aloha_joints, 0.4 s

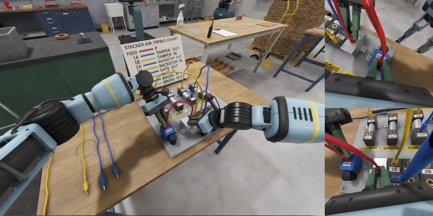R joints 114 52 -105 118 56 -38 37, 528 -134 60, 46 48 -74, 71 -70 -1, 12. L joints 102 12 -79 63 114 -87 -88, 512 -14 70, -46 -46 -76, -70 72 0, 12. Torso joints 397. Base. Head 0 46. Camera 198 0 494, 69 0 -72, 0 -100 0
[1.781, 0.218, -1.378, 1.104, 1.985, -1.524, -1.528, 0.11, 1.993, 0.909, -1.838, 2.063, 0.973, -0.661, 0.642, 0.11, 0.397, 0.000, 0.000, 0.000, 0.000, 0.804]

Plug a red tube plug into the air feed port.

[1.781, 0.222, -1.377, 1.113, 1.980, -1.518, -1.526, 0.00, 1.997, 0.907, -1.839, 2.062, 0.981, -0.664, 0.638, 0.00, 0.397, 0.000, 0.000, 0.000, 0.000, 0.804]
